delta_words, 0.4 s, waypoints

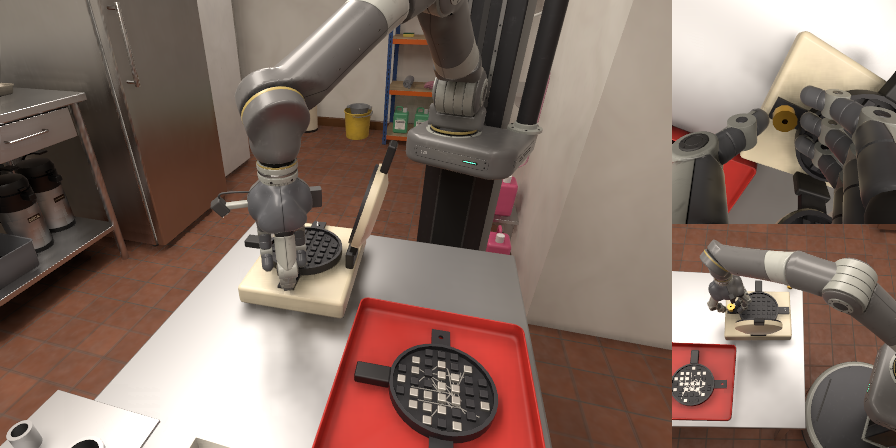R -89 410 541, -1 100 4, -20 -5 98, 33, tips 0 -28 176, 30 25 177, 0 28 179, -30 25 177. Base. Camera 497, 0 51 86, 100 0 0

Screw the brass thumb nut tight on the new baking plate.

R up 6 away 2 ccw 35 open 1t500499500i500502501m500500501r500502501 B500500500
